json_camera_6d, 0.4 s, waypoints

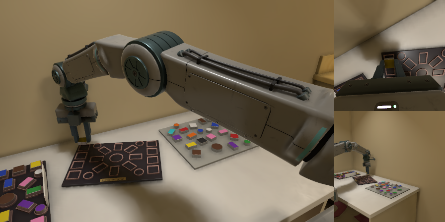R -274 89 766, -1 87 49, 100 -4 8, 27. Base. Camera 469, -1 -89 -45
{"arm": {"position": [-0.274, 0.089, 0.766], "rotation": [-0.084, -0.493, 0.866, 0.996, -0.037, 0.076], "gripper": 0.027}, "base": [0.000, 0.000, 0.000]}

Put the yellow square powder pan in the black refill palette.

{"arm": {"position": [-0.275, 0.104, 0.775], "rotation": [-0.092, -0.492, 0.866, 0.996, -0.041, 0.083], "gripper": 0.022}, "base": [0.000, 0.000, 0.000]}
